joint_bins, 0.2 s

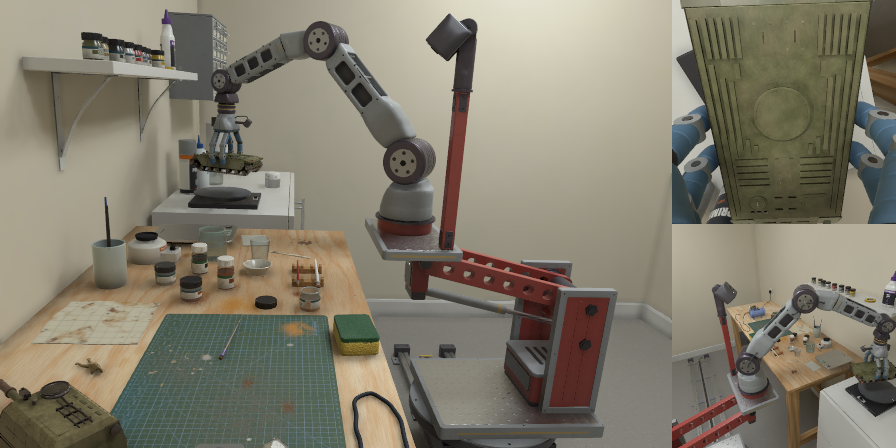R joints 30 36 79 0 65 -99, 861 -321 179, 0 0 -100, 36 93 0, 105, tips 18 -61 147, 18 60 147, -18 60 147, -18 -61 147. Torso joints 334. Base. Camera 647 1461 420, -9 -96 -25, -100 8 5

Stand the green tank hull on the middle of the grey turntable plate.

132 139 118 128 126 124 182 128 128 128 128 128 128 128 128 128 128 128 128 128 128 128 128
